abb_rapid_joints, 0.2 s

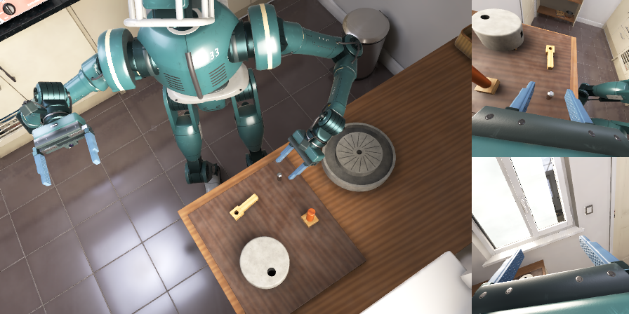R joints 38 66 9 139 -120 68 40, 435 -278 508, 96 26 -7, 26 -96 -6, 110. L joints -19 54 9 127 -91 63 -45, 351 228 115, 31 -69 -66, -91 -42 1, 60. Torso joints 430. Base. Camera 810 137 1274, -41 -5 -91, 11 99 -11
T_ROB_R: MoveAbsJ [38.4,66.0,8.8,138.6,-119.9,68.0,40.0], vmax, fine, tool0;
T_ROB_R: g_MoveTo 110.0;
T_ROB_L: MoveAbsJ [-18.9,54.3,9.2,127.4,-91.5,63.5,-45.0], vmax, fine, tool0;
T_ROB_L: g_MoveTo 59.7;
Set_torso [429.6];
Set_base [0.0,0.0,0.0];

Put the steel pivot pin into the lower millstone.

T_ROB_L: MoveAbsJ [-17.8,53.1,3.9,126.8,-96.8,61.5,-44.2], vmax, fine, tool0;
Set_base [-0.1,0.1,0.0];
